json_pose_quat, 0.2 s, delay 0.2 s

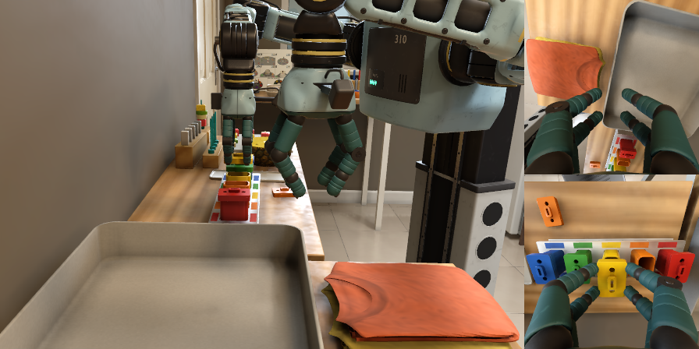R 442 -28 132, 0 0 -100, 34 94 1, 33, tips 19 -24 130, 19 25 131, -19 25 131, -19 -24 130. L 467 362 200, 0 0 -100, 99 -16 0, 25, tips 19 21 131, 19 -21 131, -19 -20 131, -19 21 131. Base. Camera 702 835 367, -32 -90 -29, -94 34 1
{"right": {"position": [0.442, -0.028, 0.132], "rotation": [0.002, 0.174, 0.985, 0.003], "gripper": 0.033, "thumb": [0.019, -0.024, 0.130], "index": [0.019, 0.025, 0.131], "middle": [-0.019, 0.025, 0.131], "ring": [-0.019, -0.024, 0.130]}, "left": {"position": [0.467, 0.362, 0.200], "rotation": [0.001, 0.763, 0.646, -0.001], "gripper": 0.025, "thumb": [0.019, 0.021, 0.131], "index": [0.019, -0.021, 0.131], "middle": [-0.019, -0.020, 0.131], "ring": [-0.019, 0.021, 0.131]}, "base": [0.000, 0.000, 0.000]}

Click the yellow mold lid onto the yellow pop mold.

{"right": {"position": [0.442, -0.029, 0.127], "rotation": [0.001, 0.172, 0.985, 0.003], "gripper": 0.018, "thumb": [0.019, -0.006, 0.124], "index": [0.019, -0.004, 0.119], "middle": [-0.019, -0.003, 0.119], "ring": [-0.019, 0.003, 0.119]}, "left": {"thumb": [0.019, 0.020, 0.131], "index": [0.019, -0.020, 0.131], "ring": [-0.019, 0.020, 0.130]}}
